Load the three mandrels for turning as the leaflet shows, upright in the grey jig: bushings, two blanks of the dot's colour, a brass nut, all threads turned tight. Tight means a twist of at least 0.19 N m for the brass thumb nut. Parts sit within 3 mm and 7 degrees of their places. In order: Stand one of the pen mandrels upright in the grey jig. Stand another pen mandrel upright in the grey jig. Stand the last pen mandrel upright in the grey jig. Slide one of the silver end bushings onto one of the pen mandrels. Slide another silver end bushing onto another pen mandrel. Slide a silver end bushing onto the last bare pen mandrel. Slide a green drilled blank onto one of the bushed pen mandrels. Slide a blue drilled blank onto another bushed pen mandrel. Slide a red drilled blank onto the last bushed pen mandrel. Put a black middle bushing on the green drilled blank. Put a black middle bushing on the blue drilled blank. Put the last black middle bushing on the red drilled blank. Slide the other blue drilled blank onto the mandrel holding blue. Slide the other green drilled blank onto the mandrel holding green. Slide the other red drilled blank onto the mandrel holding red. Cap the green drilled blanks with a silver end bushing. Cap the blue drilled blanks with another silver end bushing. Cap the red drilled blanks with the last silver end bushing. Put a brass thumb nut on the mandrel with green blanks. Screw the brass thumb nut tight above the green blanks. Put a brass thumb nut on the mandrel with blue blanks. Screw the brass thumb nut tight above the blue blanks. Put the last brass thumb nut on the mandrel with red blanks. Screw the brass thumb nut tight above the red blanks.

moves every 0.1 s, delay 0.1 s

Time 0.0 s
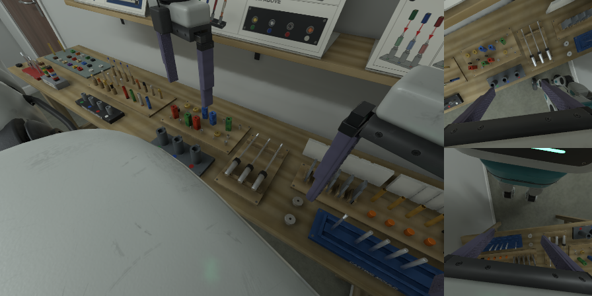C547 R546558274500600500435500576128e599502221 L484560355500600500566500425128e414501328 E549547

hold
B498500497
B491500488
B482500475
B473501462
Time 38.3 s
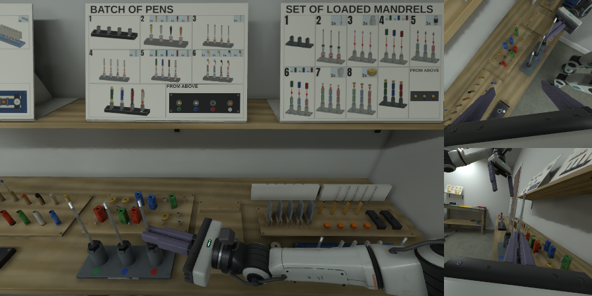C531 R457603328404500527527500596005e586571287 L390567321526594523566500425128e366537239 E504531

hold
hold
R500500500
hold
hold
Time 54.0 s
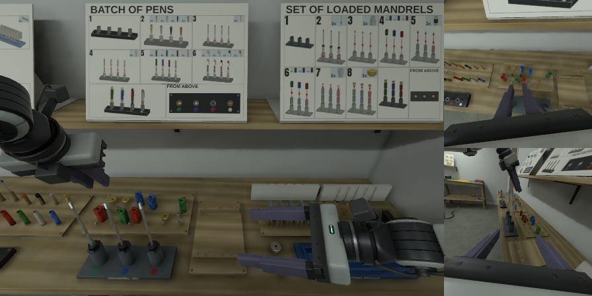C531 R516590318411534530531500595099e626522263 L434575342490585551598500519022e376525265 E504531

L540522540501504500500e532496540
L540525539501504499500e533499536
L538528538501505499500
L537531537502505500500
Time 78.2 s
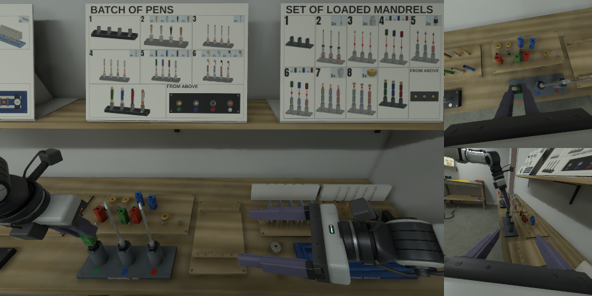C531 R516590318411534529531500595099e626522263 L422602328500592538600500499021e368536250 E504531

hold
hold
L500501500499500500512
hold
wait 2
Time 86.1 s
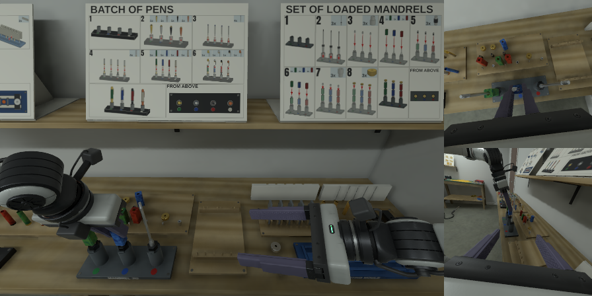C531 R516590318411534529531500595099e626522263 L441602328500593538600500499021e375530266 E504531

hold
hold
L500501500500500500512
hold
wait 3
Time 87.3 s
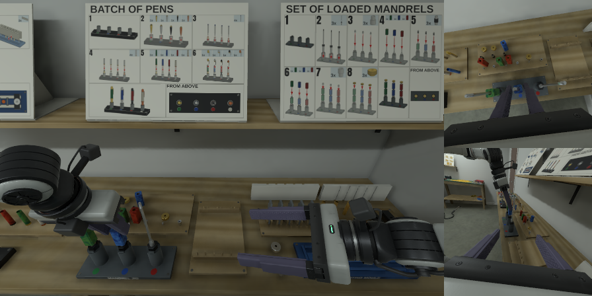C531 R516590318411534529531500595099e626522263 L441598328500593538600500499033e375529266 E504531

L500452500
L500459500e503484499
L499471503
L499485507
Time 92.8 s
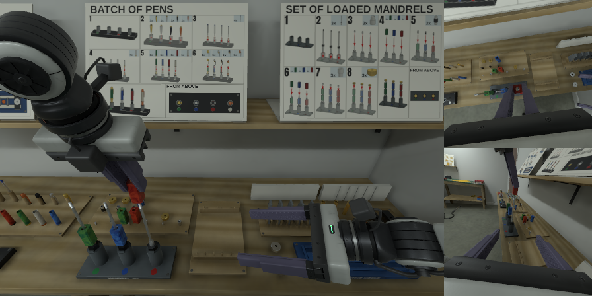C531 R516590318411534529531500595099e625522263 L459565327500593537600500499021e389509276 E504531

L500500500
hold
hold
L500505500
L500510500
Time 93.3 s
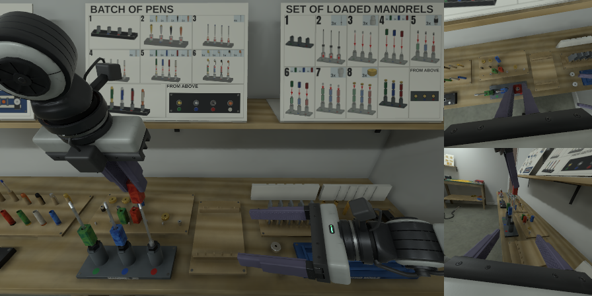C531 R516590318411534529531500595099e626522263 L459566327500593537600500499021e389510276 E504531

L500516500
L500522500
L500532500
L500541500
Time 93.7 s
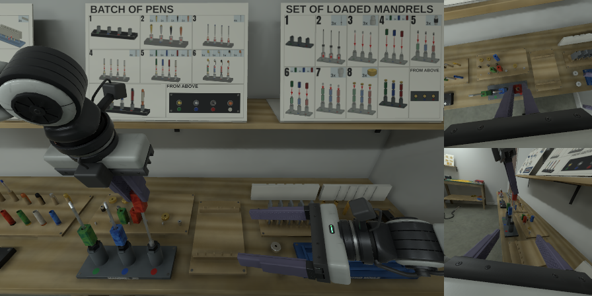C531 R516590318411534529531500595099e626522263 L460574328500593537600500499021e388512277 E504531

L499546500e499516506
L500545500e499515506
L500538499e501514506
L500530499e501512505
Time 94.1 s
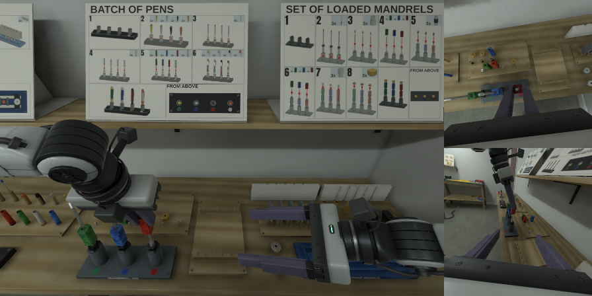C531 R516590318411534529531500595099e626522263 L459591328500593537600500499021e388519280 E504531

L500522499
L500515500
L500508500
hold
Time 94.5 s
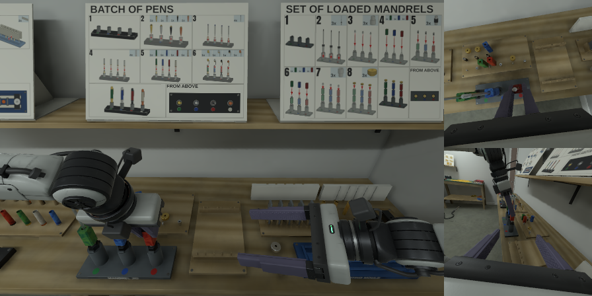C531 R516590318411534529531500595099e626522263 L459602327500593537600500499021e388523282 E504531

hold
hold
hold
L500500500500500500500
hold
hold
hold
L500500500500500500512
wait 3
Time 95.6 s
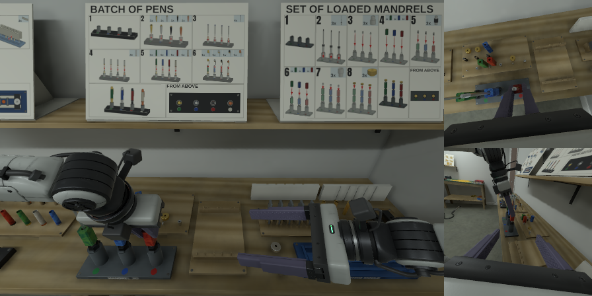C531 R516590318411534529531500595099e626522263 L459602327500593538600500499021e388524282 E504531

hold
hold
L500494500
L500481500
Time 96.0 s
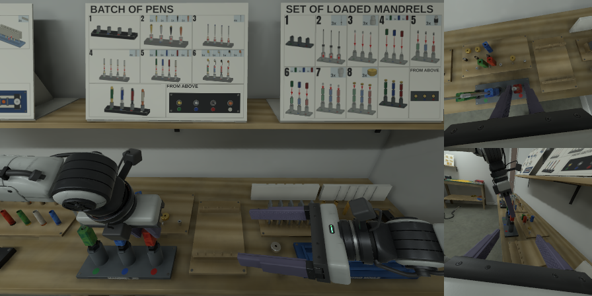C531 R516590318411534529531500595099e626522263 L459602327500593538600500499033e388524282 E504531

L500465500
L500452500
L500449500e500478491
L500456500
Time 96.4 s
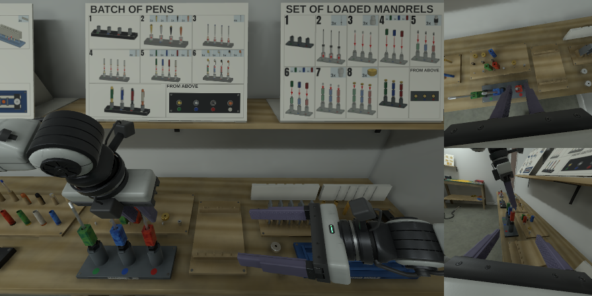C531 R516590318411534529531500595099e626522263 L459585327500592538600500499033e388519280 E504531

L499468504499500500500
L495483514498500500500
L489498525497500500491
L479514533497500500500
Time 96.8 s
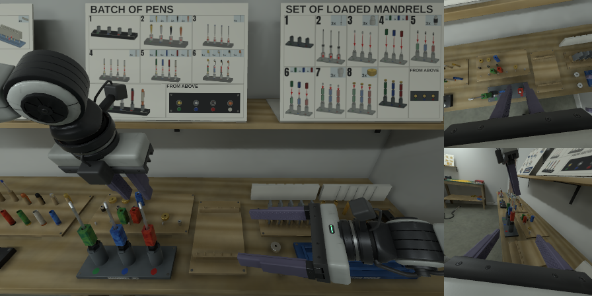C531 R516590318411534529531500595099e625522263 L458573332501593536600500499033e388513278 E504531

L471526538498500500500
L467534537498500500500e494516500
L464538534
L462540532499499500500
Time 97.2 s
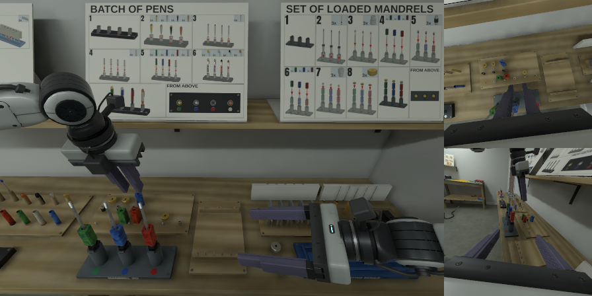C531 R516589318411534530531500595099e626522263 L447583345501595532600500499024e387519279 E504531

L460541530
L460541529500500501500
L461539528500500501500
L465535526499500500500e504512507
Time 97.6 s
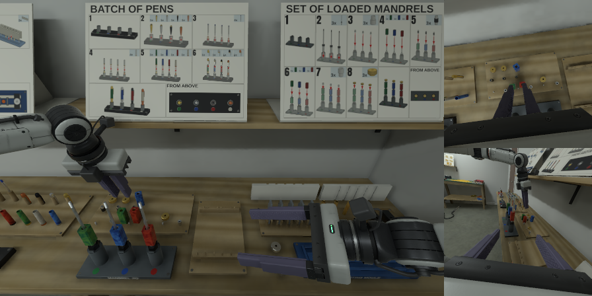C531 R516589318411534530531500595099e626522263 L428603360500596529600500499024e385528279 E504531

L470530522
L477523517500500501500
L485516511500500501500
L494507506
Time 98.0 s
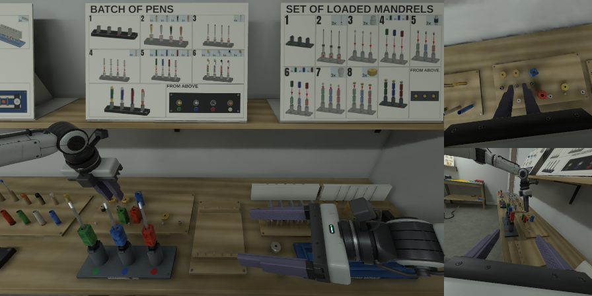C531 R516590318411534530531500595099e626522263 L417615368500596527600500499024e387533282 E504531

hold
hold
hold
hold
L500510500
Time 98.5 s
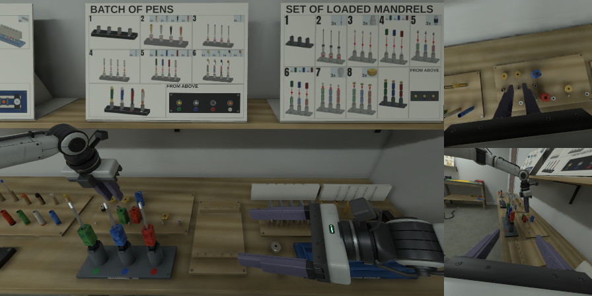C531 R516590318411534529531500595099e626522263 L416616369500596528600500499024e387534283 E504531

L500519500
L500522500
L500519500
L501517500
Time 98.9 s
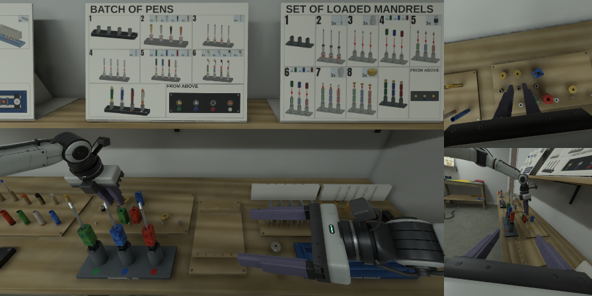C531 R516590318411534529531500595099e626522263 L416622369500596528600500499024e388537284 E504531

L501514500500500500476
L500508500
hold
hold
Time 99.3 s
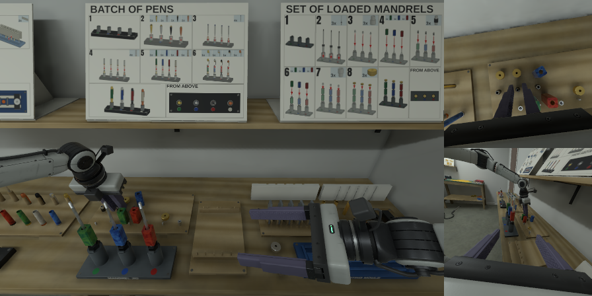C531 R516590318411534529531500595099e626522263 L416628369500596528600500499013e389539285 E504531

L500500500
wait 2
L500487499
L500473497e495485494
L501462488
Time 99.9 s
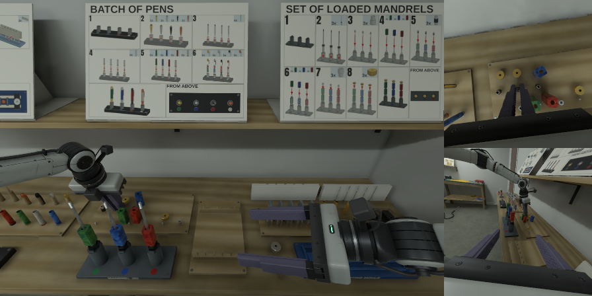C531 R516590318411534529531500595099e626522263 L416626369500596528600500499011e388539284 E504531

L502457478
L504455470
L505454465
L505452463
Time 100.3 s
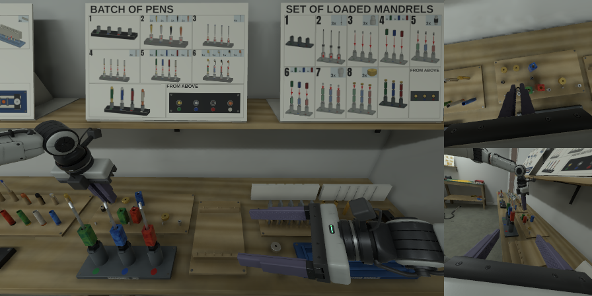C531 R516590318411534529531500595099e626522263 L417608361500596529600500499011e382531276 E504531

L506451464
L507451465e490488479
L507452465e492488481
L507455466
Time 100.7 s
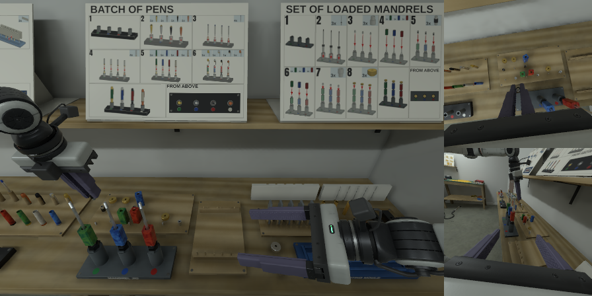C531 R516590318411534529531500595099e626522263 L419590347500596529600500499011e375527265 E504531

L506462467
L504476471
L502489477
L501497488
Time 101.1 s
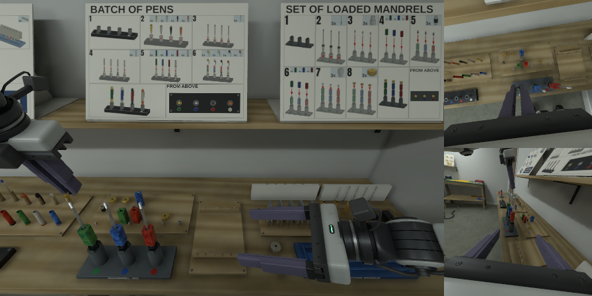C531 R516590318411534529531500595099e625522263 L421572333500596529600500499011e372525258 E504531

L501499496
hold
hold
hold
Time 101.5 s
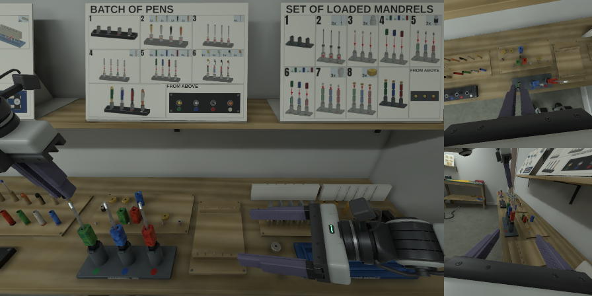C531 R516590318411534529531500595099e625522263 L422570328500596528600500499011e372525257 E504531

L500504500
L500507500
L500508500
L500508500
hold
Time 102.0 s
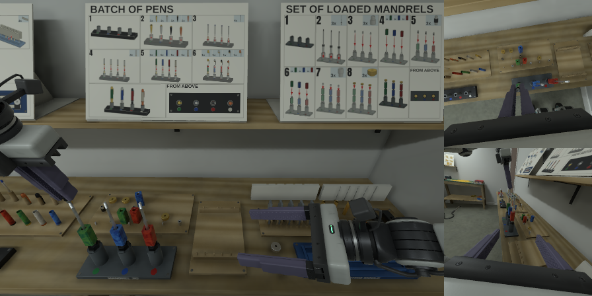C531 R516590318411534529531500595099e626522263 L422572328500596528600500499011e371526257 E504531

hold
L500500500
hold
L500502500
L500512500
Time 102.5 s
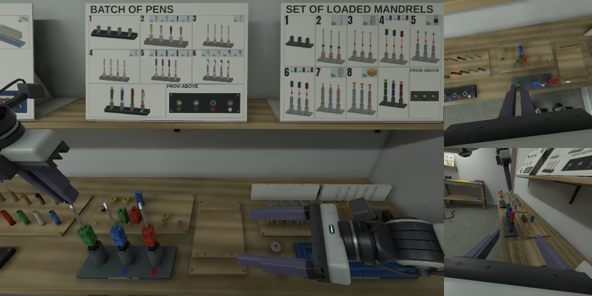C531 R516590318411534529531500595099e626522263 L422574328500596528600500499011e371526256 E504531

L500523500
L500532500
L500535500
L500532500
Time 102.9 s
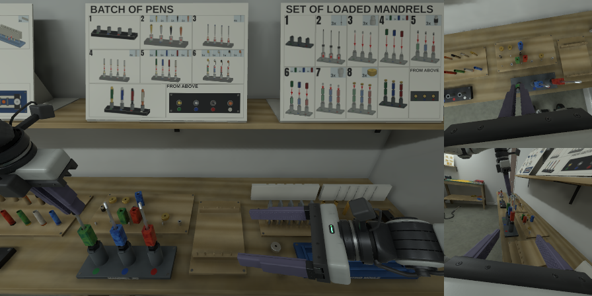C531 R516590318411534529531500595099e626522263 L422585328500596528600500499011e371529256 E504531

L500525500
L500518500e499501498
L500513499
L500506500
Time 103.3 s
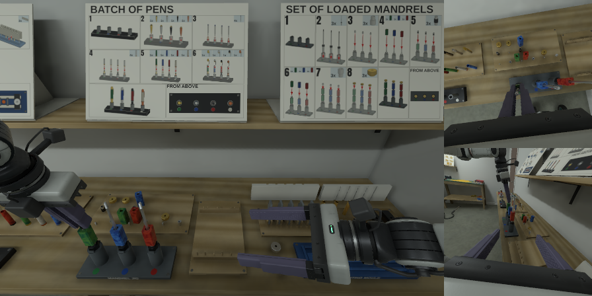C531 R516590318411534529531500595099e626522263 L422595328500596528600500499011e370532255 E504531

hold
L500501500
hold
hold
L500501500500500500512
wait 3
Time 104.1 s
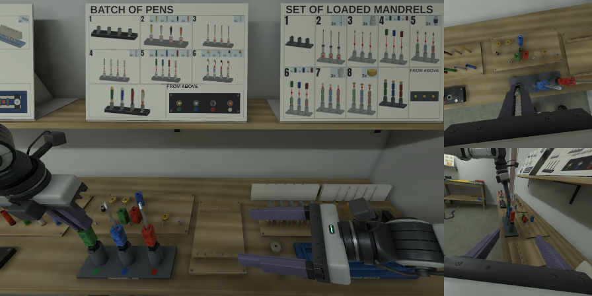C531 R516590318411534529531500595099e626522263 L422596328500596528600500499011e370532255 E504531

hold
hold
L500492500
L500478500
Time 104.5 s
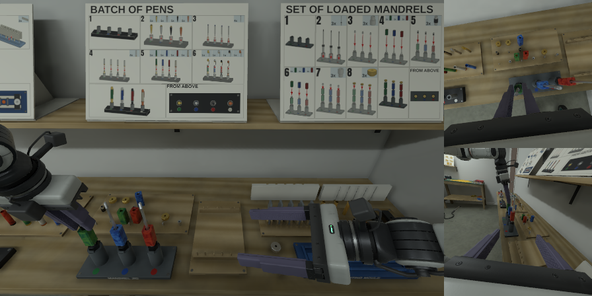C531 R516590318411534529531500595099e626522263 L422596328500596528600500499023e370532255 E504531

L500465500
L500458501
L500461501
L500471502
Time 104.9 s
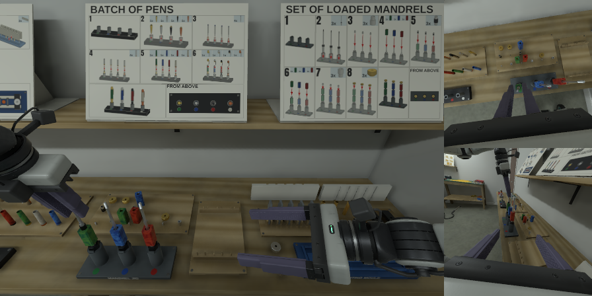C531 R516590318411534529531500595099e626522263 L422583328500596528600500499023e370529255 E504531

L499485509501500500500
L497500521502500500500e504493507
L493517531503500500500
L487533536503500500500
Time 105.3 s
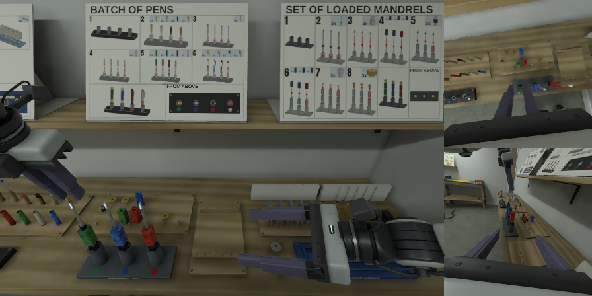C531 R516590318411534529531500595099e626522263 L422575331500596529600500499023e372526258 E504531

L482543536503500500500
L478545535503500500500
L477545535503500500500
L477544536
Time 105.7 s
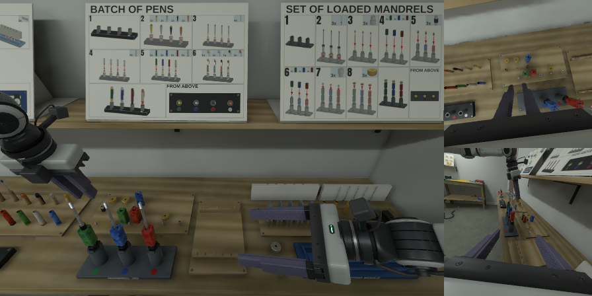C531 R516590318411534529531500595099e626522263 L414592348500595532600500499023e374529263 E504531

L478540536503500500500
L481535535503500500500e511505519
L485529529503500500500e511504518
L490522522e509507514
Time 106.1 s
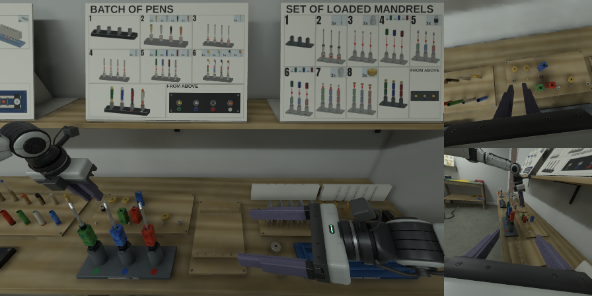C531 R516590318411534530531500595099e626522263 L405609363501594535600500499023e378533271 E504531

L494514513502500501500
L498506505
hold
hold
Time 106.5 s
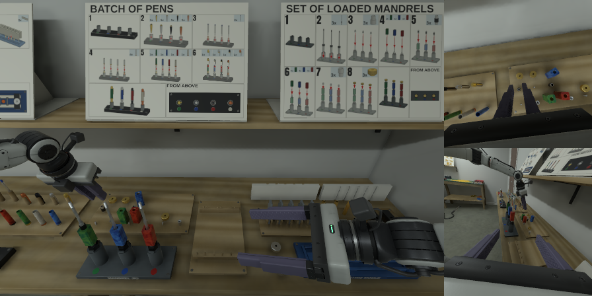C531 R516589318411534530531500595099e626522263 L402615370500593537600500499023e380535275 E504531

hold
hold
L500510500
L500519500
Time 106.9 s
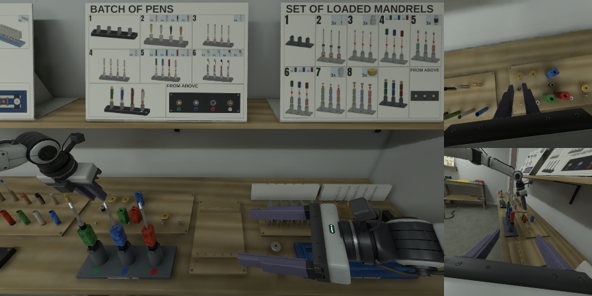C531 R516589318411534529531500595099e626522263 L402616370500593537600500499023e380535275 E504531

L500522500
L500520500
L500517500
L500514500500500500476
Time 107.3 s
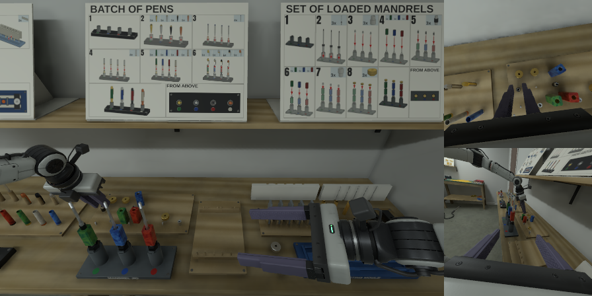C531 R516589318411534529531500595099e626522263 L402625370500593537600500499023e381538276 E504531

L500508500
hold
hold
hold
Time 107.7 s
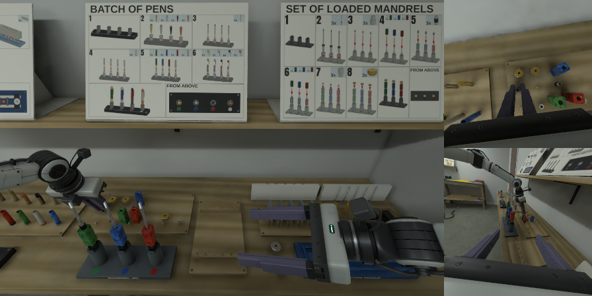C531 R516589318411534529531500595099e626522263 L402628370500593537600500499012e382539277 E504531

hold
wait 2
L501489499
L504477496
L512469488
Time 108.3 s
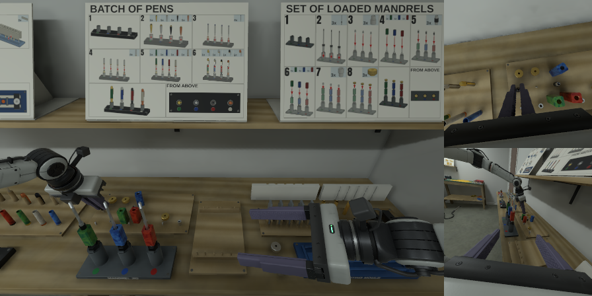C531 R516590318411534529531500595099e626522263 L402626369500593537600500499011e381539276 E504531

L519466480e491485486
L525463474e490484483
L528461470500500499500
L528459469
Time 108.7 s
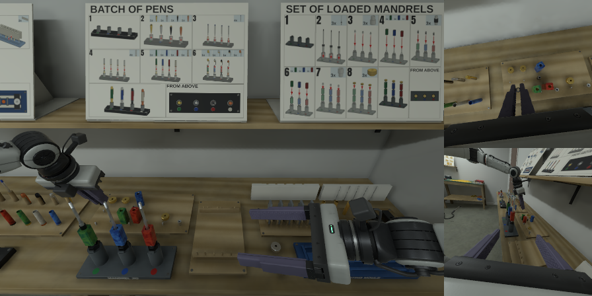C531 R516590318411534529531500595099e625522263 L412609360500592538600500499011e377533270 E504531

L528458470
L528458471
L528458470
L528459470e502484498
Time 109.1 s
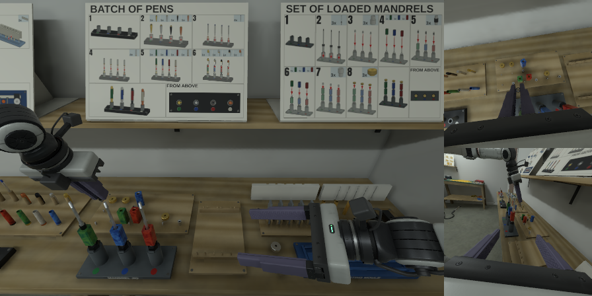C531 R516589318411534529531500595099e625522263 L424591347500592539600500499011e374529264 E504531

L528460470
L528464471
L526470473
L521480478
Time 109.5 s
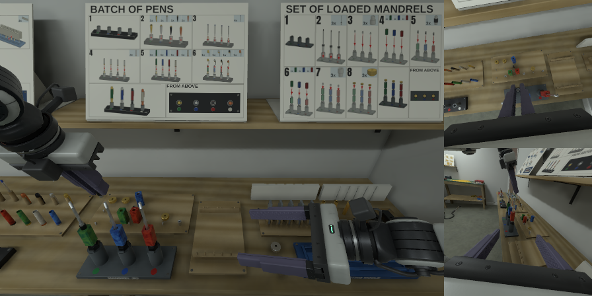C531 R516590318411534529531500595099e625522263 L435574334500592539600500499011e375523264 E504531

L515491483
L508497490499500500500
hold
hold
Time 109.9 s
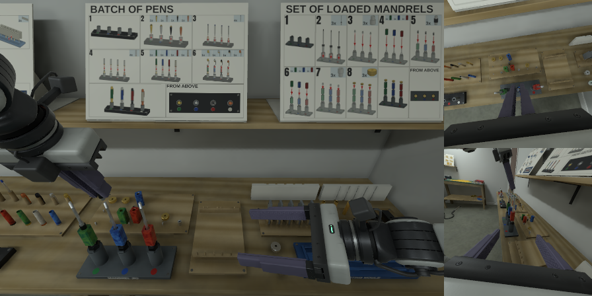C531 R516590318411534529531500595099e625522263 L441570328500593538600500499011e377520265 E504531

hold
hold
L500503500
L500507500
L500508500
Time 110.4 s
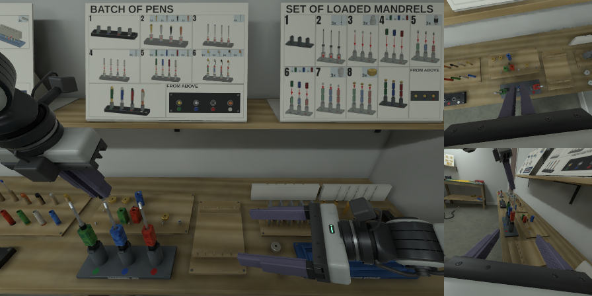C531 R516590318411534529531500595099e626522263 L441570328500593538600500499011e377520265 E504531

L500507500
L500505500
hold
hold
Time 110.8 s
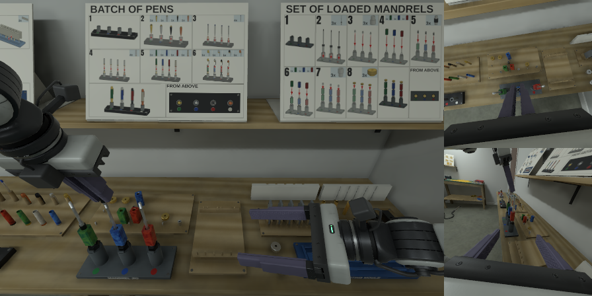C531 R516590318411534529531500595099e626522263 L441573328500593538600500499011e376521265 E504531

hold
L500511500
L500524500
L500533500e498508500
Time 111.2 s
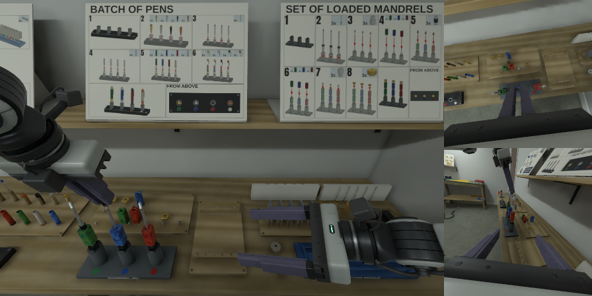C531 R516590318411534529531500595099e625522263 L441577328500593537600500499011e376522265 E504531

L500535500
L500532500
L500525500
L500518499
